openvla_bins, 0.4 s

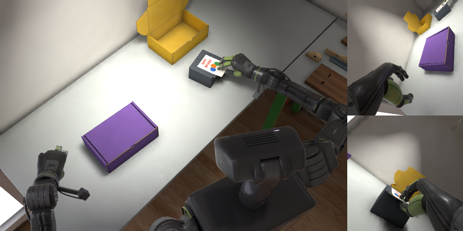R 202 -196 1472, -66 0 75, -55 -68 -49, 3, tips 15 39 123, 24 56 126, 6 56 124, -10 40 61, -21 39 55. L -358 162 1114, -24 26 93, -7 95 -29, 43, tips 14 -18 124, 24 -75 126, 6 -76 125, -10 -40 66, -21 -39 60. Base. Camera 1234, 0 -52 -85

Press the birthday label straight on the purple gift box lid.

128 127 125 128 128 128 0 128 130 127 127 127 127 128 127 127 128 129 126 129 129 126 131 122 135 130 131 122 87 129 124 127 128 133 128 128 132 128 128 128 128 128 128 128 128 128 128
